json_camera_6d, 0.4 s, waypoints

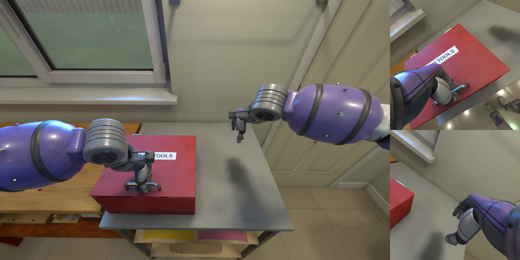R 159 12 556, 0 74 67, -1 -67 74, 50, tips 15 14 125, 21 79 125, 4 79 126, -13 79 122. L -147 175 446, 4 95 31, -2 31 -95, 0, tips 15 -42 123, 22 -49 125, 4 -46 124, -13 -47 122. Base. Head 0 42. Camera 1442, 0 -74 -67
{"right": {"position": [0.159, 0.012, 0.556], "rotation": [-1.000, 0.003, -0.005, -0.006, -0.668, 0.744], "gripper": 0.050, "thumb": [0.015, 0.014, 0.125], "index": [0.021, 0.079, 0.125], "middle": [0.004, 0.079, 0.126], "ring": [-0.013, 0.079, 0.122]}, "left": {"position": [-0.147, 0.175, 0.446], "rotation": [0.999, -0.030, -0.034, -0.023, 0.310, -0.951], "gripper": 0.000, "thumb": [0.015, -0.042, 0.123], "index": [0.022, -0.049, 0.125], "middle": [0.004, -0.046, 0.124], "ring": [-0.013, -0.047, 0.122]}, "base": [0.000, 0.000, 0.000], "head": [-0.001, 0.731]}

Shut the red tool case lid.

{"right": {"position": [0.159, 0.012, 0.556], "rotation": [-1.000, 0.003, -0.005, -0.006, -0.668, 0.744], "gripper": 0.050, "thumb": [0.015, 0.014, 0.125], "index": [0.021, 0.079, 0.125], "middle": [0.004, 0.079, 0.126], "ring": [-0.013, 0.080, 0.122]}, "left": {"position": [-0.147, 0.174, 0.445], "rotation": [0.999, -0.029, -0.036, -0.025, 0.308, -0.951], "gripper": 0.000, "thumb": [0.015, -0.041, 0.123], "index": [0.021, -0.050, 0.125], "middle": [0.004, -0.047, 0.124], "ring": [-0.013, -0.048, 0.122]}, "base": [0.000, 0.000, 0.000], "head": [-0.001, 0.731]}
